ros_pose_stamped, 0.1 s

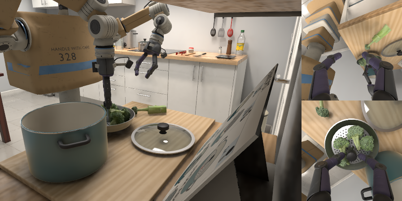R 397 -149 104, 0 1 -100, 72 -69 -1, 33, tips 0 -25 146, 0 24 146. L 353 118 149, -14 -47 -87, 96 -29 0, 52, tips 0 35 146, 0 -34 147. Base. Camera 870 -644 341, -50 80 -32, 85 53 2
right_pose: {position: {x: 0.3966, y: -0.1489, z: 0.1043}, orientation: {x: -0.919, y: -0.394, z: -0.001, w: 0.003}}
right_gripper: {position: 0.0330}
right_thumb: {thumb_x: 0.0000, thumb_y: -0.0252, thumb_z: 0.1459}
right_index: {index_x: 0.0000, index_y: 0.0243, index_z: 0.1462}
left_pose: {position: {x: 0.3532, y: 0.1184, z: 0.1488}, orientation: {x: 0.777, y: 0.576, z: -0.202, w: 0.152}}
left_gripper: {position: 0.0524}
left_thumb: {thumb_x: 0.0000, thumb_y: 0.0346, thumb_z: 0.1458}
left_index: {index_x: 0.0000, index_y: -0.0344, index_z: 0.1465}
base: {forward: 0.0000, left: 0.0000, turn_left: 0.000}

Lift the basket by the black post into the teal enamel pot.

right_pose: {position: {x: 0.3962, y: -0.1489, z: 0.1056}, orientation: {x: -0.834, y: -0.552, z: 0.001, w: 0.003}}
right_gripper: {position: 0.0327}
right_thumb: {thumb_x: 0.0000, thumb_y: -0.0254, thumb_z: 0.1460}
right_index: {index_x: 0.0000, index_y: 0.0238, index_z: 0.1461}
left_pose: {position: {x: 0.3532, y: 0.1185, z: 0.1489}, orientation: {x: 0.777, y: 0.576, z: -0.202, w: 0.152}}
left_gripper: {position: 0.0526}
left_index: {index_x: 0.0000, index_y: -0.0348, index_z: 0.1465}
base: {forward: 0.0001, left: 0.0002, turn_left: 0.000}
